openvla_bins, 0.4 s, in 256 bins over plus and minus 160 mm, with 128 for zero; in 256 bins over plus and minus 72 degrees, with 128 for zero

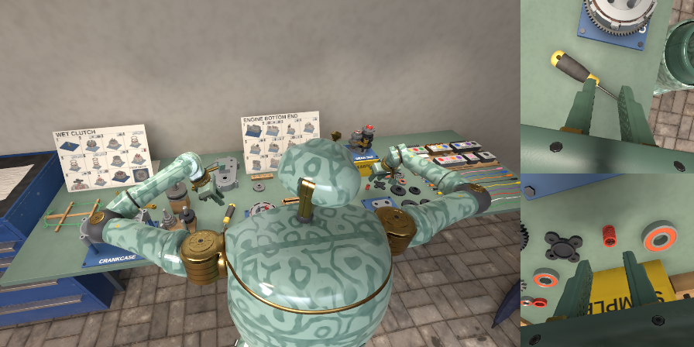R 548 24 1132, -3 47 88, -99 11 -9, 34. L -154 102 928, 42 63 65, 15 66 -73, 25. Base. Camera 865, -1 -75 -67

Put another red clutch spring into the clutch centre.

126 134 139 128 128 128 78 128 128 128 128 128 128 58 128 128 128
